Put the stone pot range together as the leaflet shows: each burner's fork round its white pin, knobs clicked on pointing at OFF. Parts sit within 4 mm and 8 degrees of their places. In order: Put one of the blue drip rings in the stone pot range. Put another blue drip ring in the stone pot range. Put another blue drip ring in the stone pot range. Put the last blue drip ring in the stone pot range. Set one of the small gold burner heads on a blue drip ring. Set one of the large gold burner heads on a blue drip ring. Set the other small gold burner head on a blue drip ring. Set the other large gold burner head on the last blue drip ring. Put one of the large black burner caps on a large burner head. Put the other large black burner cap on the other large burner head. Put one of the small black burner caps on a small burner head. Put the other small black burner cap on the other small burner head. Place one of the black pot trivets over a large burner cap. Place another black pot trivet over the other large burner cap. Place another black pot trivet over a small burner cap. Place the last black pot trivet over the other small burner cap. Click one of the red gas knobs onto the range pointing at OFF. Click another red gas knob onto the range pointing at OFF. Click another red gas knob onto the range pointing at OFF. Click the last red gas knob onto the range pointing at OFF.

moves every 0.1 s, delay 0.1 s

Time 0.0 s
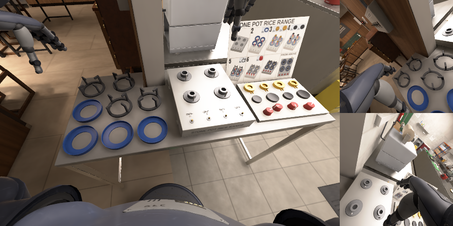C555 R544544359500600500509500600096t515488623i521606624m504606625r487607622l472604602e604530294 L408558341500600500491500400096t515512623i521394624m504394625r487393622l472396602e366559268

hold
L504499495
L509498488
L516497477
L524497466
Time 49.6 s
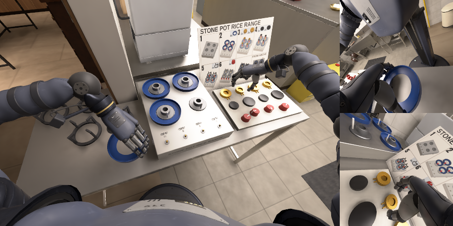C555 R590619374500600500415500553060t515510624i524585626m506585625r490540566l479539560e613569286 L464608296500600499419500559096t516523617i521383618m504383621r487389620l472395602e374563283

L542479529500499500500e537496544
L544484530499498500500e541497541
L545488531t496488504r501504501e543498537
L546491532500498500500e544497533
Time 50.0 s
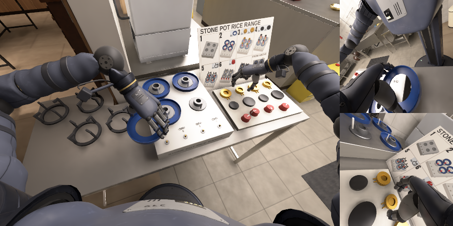C555 R590619374500600500415500553060t515510624i524585626m506585625r490540566l479539560e613569286 L481599308499600498418501557096t516523617i521383618m504383621r488389620l472395602e389562302

L546494532
L546495532500499500500t497488504i499514505m501509502
L546497532500498500500t498489504
L546498532t498489503i499513505m501508502
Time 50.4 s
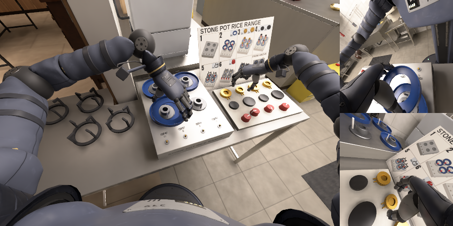C555 R590619374500600500415500553060t515510624i524585626m506585625r490540566l479539560e613569286 L501595322499600497417501556096t515524617i522383619m504384621r488389619l472395602e410561315

L545500532e549493514
L542503531501499500500
L538506528501498500500
L528511520t497486504i499517506m500510502r501505502
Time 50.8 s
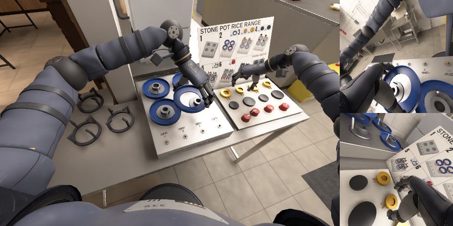C555 R590619374500600500415500553060t515510624i524585626m506585625r490540566l479539560e613569286 L521595335498600496416501554096t515523617i522383618m505383621r488389619l472395602e432559322

L517513513t497485505m500511502
L506509506
L501503502r501506502
Lm501509502
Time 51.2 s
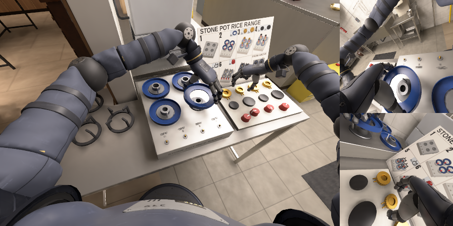C555 R590619374500600500415500553060t515510624i524585626m506585625r490540566l479539560e613569286 L529600341498600496415500553096t515524617i522383619m504384621r488390620l472395602e443560322

Lt498486504i498515505
Lt498487504
L499502500499500499500i499514505m500508502
L499505500499500498500
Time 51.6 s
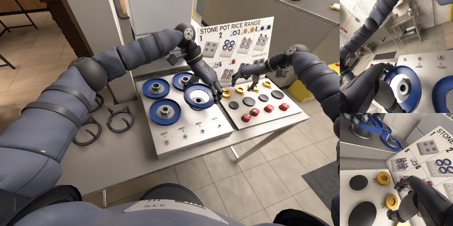C555 R590619374500600500415500553060t515510624i524585626m506585625r490540566l479539560e613569286 L529600342499600497415500553096t516524617i521383618m505384621r488390620l472395602e443560322

L500510501t497486505i499516506m500509502
L500515500
L500518499
L500518500t497486504i499514505
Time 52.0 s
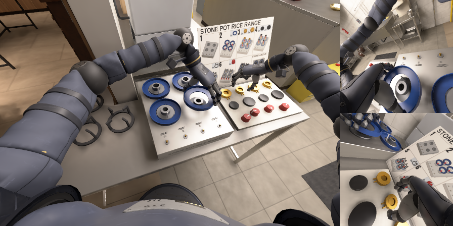C555 R590619374500600500415500553060t515510624i524585626m506585625r490540566l479539560e613569286 L530604342500600496415502553096t515524617i521384619m504384621r488390620l472395602e442563322

L500515500
L500511499t497488504i499513505m501507502
L500507500
L500504500t497488504i499515505m501508502r501506502
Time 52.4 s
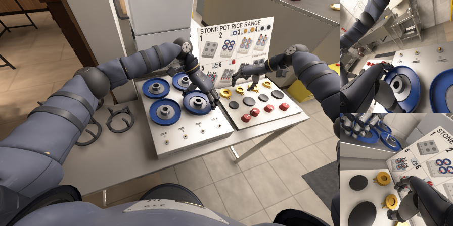C555 R590619374500600500415500553060t515510624i524585626m506585625r490540566l479539560e613569286 L530611342500600496415502553096t516524617i521383618m504384621r488390620l472395602e442567321

L500502500
Li499514505
hold
Lt497487504r501507502
R500501500t500504500i500496500m501496500 Lt501489504i499511504m500506501r500505502
R501506500t500512500i500489500m501488500 Lt498497502i500504502m500502501r500502501
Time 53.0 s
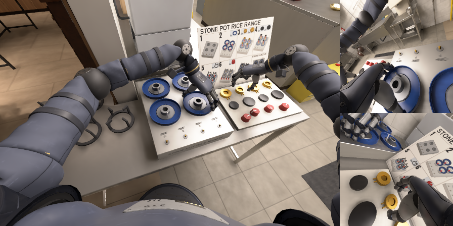C555 R590619374500600500415500553060t515510624i524585626m506585625r490540566l479539560e613569286 L530612342500600496415502553096t515524617i522383618m505384621r488390620l472395602e443568321

R502511501501500499500t500512500i500489500m500488500 L499500500t500501499i500499499m500499499r500499500l500499499
R502512501t500511500i500488500m500488500 Lt496502499i500498499m500498499r500498498l500498498
R501510500500500500500t500508500i500494500m500495500 L500500500t501502498i500497498m500497498r500497497l500496497
R500507499t500499500i500499500m500499500 Lt499503497i500496497m500496497r500496497l499493495
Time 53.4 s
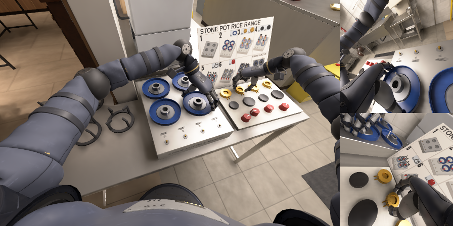C555 R591622375501600501415500553038t515520624i524573626m506572626r490540566l479539560e613571286 L529612342500600496415502553096t515526616i522382617m504382620r487388620l472396602e442568321

Rt501508498i499496499m500496498r500500499l500501499 L500499500t502508492i500490491m500491491r500485489l498483486
Rt502517496i499492498m500492497r500500497l501500497 L500494500t499508491m500491491r501487491l497481483e499495501
Rt502524494i499489497m500489496l501500497 L499488500499499500500t500505495m500493493e497492501
Rr500500497l501501497 L492482498500497500500t499501498i499498498r500494495e489490502
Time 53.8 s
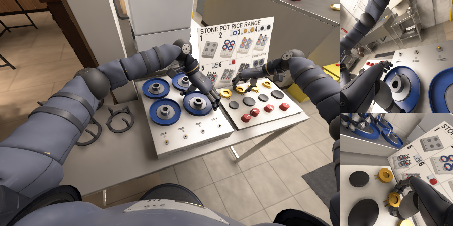C555 R591624374500600500415500553037t515520624i524572626m506572625r490540565l479539558e613571286 L529611342500600496415502553096t516534609i522373610m504374612r487376610l471382592e442567321

Rt502523494i498488497m499488496r500500497l501500497 L482479496500495500500e475491500
Rm499488497r500500497l500500498 L466481494500492500500e458492497
Rr500500497l500500498 L454487492500489500500e443495491
R500498500 L448492491500486500500e438499485
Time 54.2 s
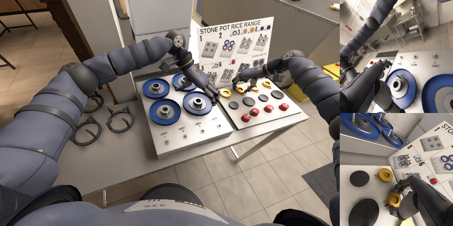C555 R591624374500600500415500553036t515521624i524572625m506571625r490540561l479539555e612572286 L521603340501600496411502546096t515535607i521371608m504371609r488370606l469376584e431563321

R500495500t503523494r500501497l500501498 L447497490500485500500e439499480
R500488500 L447500490500486500500e441497475
R499481499 L446502490500486500500
R494474497t501523494r499501499l500501499 L446503489499486500500
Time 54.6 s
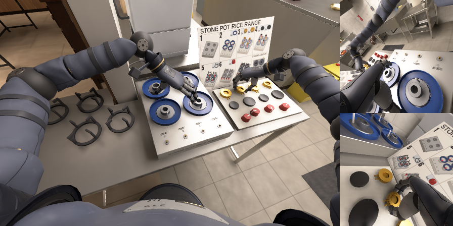C555 R591622374500600500415500553036t516521624i524572625m505571625r490541558l479540553e613571286 L499601336502600497404502526096t515535607i521371608m504371609r488370606l469376584e405562313

R487472494 L446504489499486500500
R476472488 L447504491500486501500
R466474481500499500500r500501499l500501499 L447505491500486501500
R459478478e511491489 L447505491500486501500
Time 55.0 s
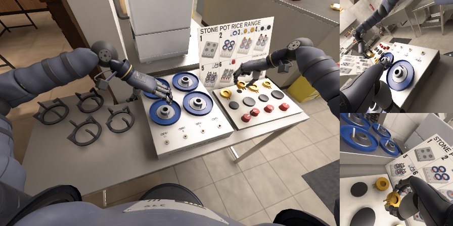C555 R586611372500600500415500553036t516521624i524572625m505571625r490541557l478541552e616567283 L476603332502600498400503505096t515535607i521371608m504371609r488370606l469376584e383562296

R457483477 L446505491500485500500
R456486476 L446505492500485500500
R455489476 L447506493500486501500
R455490476500499501500 L447506495500486501500
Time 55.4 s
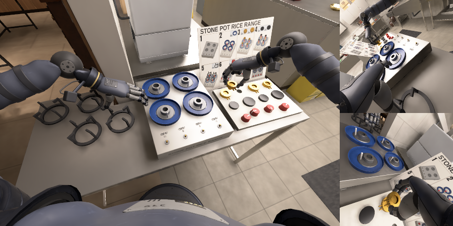C555 R567603362501600501415500552036t516521624i524572625m505571625r490542556l478542551e620565280 L452605328503600499402503483096t515535607i521371608m504371609r488370606l469376584e368558275

R455491477 L446505495500486501500
R455492477499499500500 L446504496500486500500
R455493476e493495510 L446505498500486500500
R458495477500499500500 L446506499500486501500
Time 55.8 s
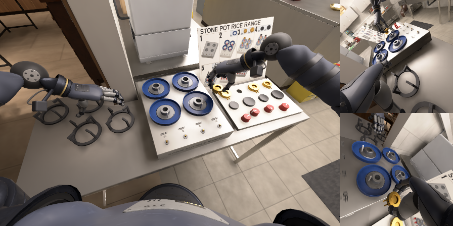C555 R548599352500600500414500551036t516521624i524572625m505571625r490542556l478542551e619564281 L429607326503600499407502462096t515535607i521371608m504371609r488370606l469376584e362552254

R463497480 L446505500500485501500
R472501485 L446505503500485501500e499493477
R481503490 L446505505500486501500e500497483
R490503495t500523494m501489496r500501499 L447505509500486501500e500499490
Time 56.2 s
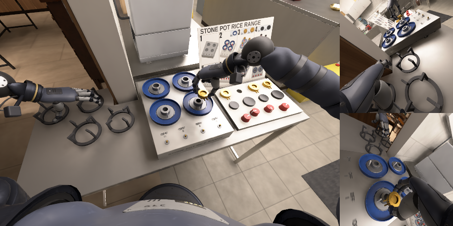C555 R532598343501600500414500551036t516521624i524572625m505571625r490542556l478542551e616563285 L405609326502600500418502443096t515535607i521371608m504371609r488370606l469376584e361547241

L448505511500485501500
L449505515500485500500
L450505517500486500500
L453506518500487501500
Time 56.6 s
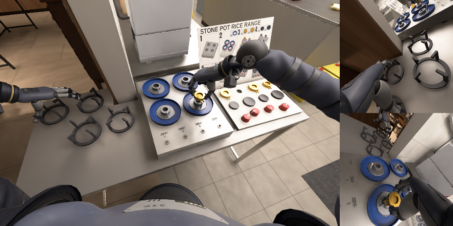C555 R529599342500600500414500551036t514521624i524572625m506571625r490543556l478542551e615564286 L382612331502600500433501426096t515535607i521371608m504371609r488370606l469376584e361547239

L457506516500488501500
L467505513500492501500
L478504509500495501500
L490502504
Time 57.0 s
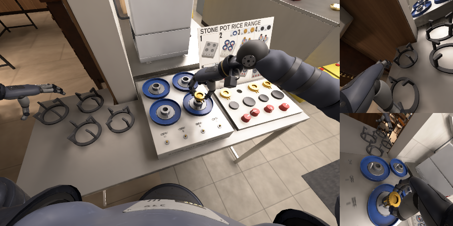C555 R529599342500600500414500551036t514521624i524572625m506571625r490543555l478542551e615564286 L364614338502600500446501416096t515535607i521371608m504371609r488370606l469376584e361548244

L497500501
hold
hold
hold
R500500500502499500500
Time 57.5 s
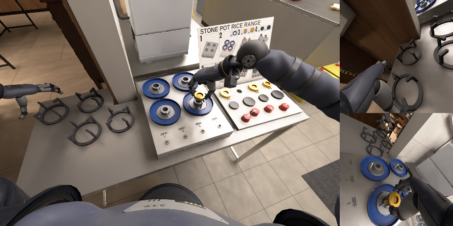C555 R529599342500600500414500551036t514521624i524572625m506571625r490543555l478542551e615564286 L361615339501600500447501415096t515535607i521371608m504371609r488370606l469376584e361549245

R500502499503499500500
R501505499t503523494m500488496
R501508499501500499500
R500509500
